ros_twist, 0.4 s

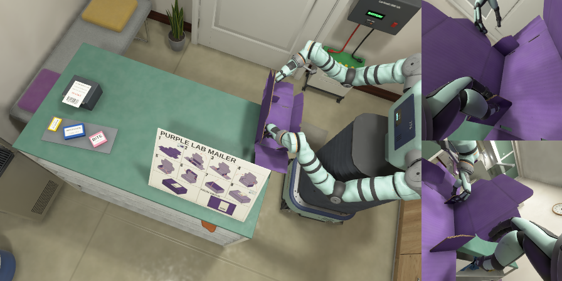R 575 -157 987, 41 28 -87, 54 69 48, 44, tips 13 11 104, 18 68 105, 4 67 105. L 561 84 921, 18 -1 -98, -69 71 -13, 0, tips 13 -35 103, 18 -44 105, 4 -45 104. Base. Camera 771 665 2101, 2 -38 -92, -97 -23 8

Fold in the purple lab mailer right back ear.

right_twist: {linear: {x: 0.038, y: 0.005, z: -0.005}, angular: {x: 0.00, y: 0.00, z: 0.00}}
right_gripper: {position: 0.045}
right_thumb: {thumb_x: 0.000, thumb_y: 0.000, thumb_z: 0.000}
right_index: {index_x: 0.000, index_y: 0.000, index_z: 0.000}
right_middle: {middle_x: 0.000, middle_y: 0.000, middle_z: 0.000}
left_twist: {linear: {x: 0.000, y: 0.000, z: 0.000}, angular: {x: 0.00, y: 0.00, z: 0.00}}
left_gripper: {position: 0.000}
left_thumb: {thumb_x: 0.000, thumb_y: 0.000, thumb_z: 0.000}
left_index: {index_x: 0.000, index_y: 0.000, index_z: 0.000}
left_middle: {middle_x: 0.000, middle_y: 0.000, middle_z: 0.000}
cmd_vel: {linear: {x: 0.000, y: 0.000}, angular: {z: 0.000}}
